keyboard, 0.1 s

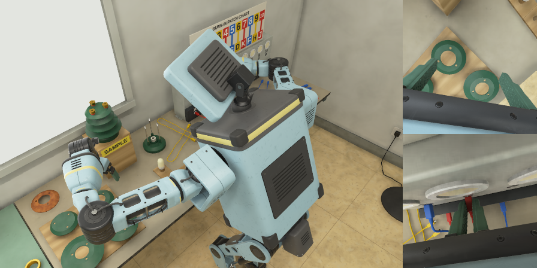R -20 1017 1448, -34 88 35, 72 0 70, 11. L -429 956 796, 7 97 23, 97 -1 -25, 110. Base. Camera 1163, -2 68 73, 100 3 0

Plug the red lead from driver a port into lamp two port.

R> x11
